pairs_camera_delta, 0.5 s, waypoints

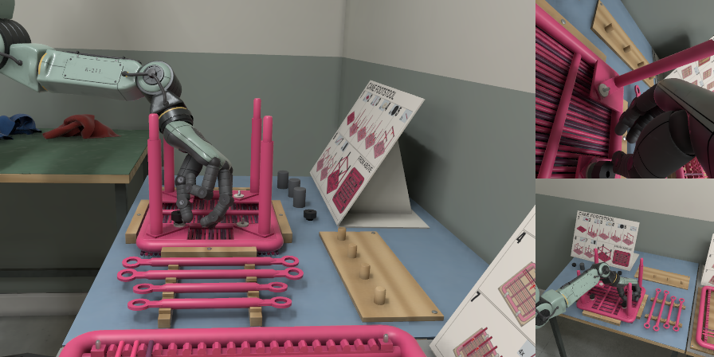R -127 66 923, -19 97 -13, 92 13 -36, 22, tips 18 41 146, 31 82 150, 8 82 150, -13 49 79. Base. Camera 372, 3 -96 -27

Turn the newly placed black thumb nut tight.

position x=-22 y=-5 z=+21 rotation rx=-0.1 ry=-0.1 rz=+0.1 grip=+15 thumb thumb_x=+1 thumb_y=-16 thumb_z=+3 index index_x=+0 index_y=-1 index_z=+0 middle middle_x=+0 middle_y=+0 middle_z=+0 ring ring_x=+0 ring_y=+0 ring_z=+0 | base forward=+0 left=+0 turn_left=+0.0
